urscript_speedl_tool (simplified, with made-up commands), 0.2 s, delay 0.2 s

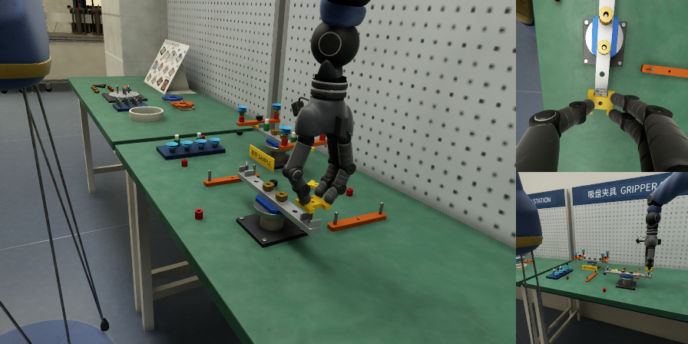R 127 297 645, 0 100 -1, 86 0 50, 24, tips 0 -24 177, 15 23 178, -15 22 179. Base. Camera 446, 2 38 92, 100 -6 0

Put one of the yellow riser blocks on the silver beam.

speedl(in_tool([-0.001, 0.005, 0.069, 0.00, 0.00, 0.00]), a=5)
rq_move(239)
set_thumb([0.000, 0.000, 0.000])
set_index([0.000, 0.000, 0.000])
set_middle([0.000, 0.000, 0.000])
set_base([0.000, 0.000, 0.00])
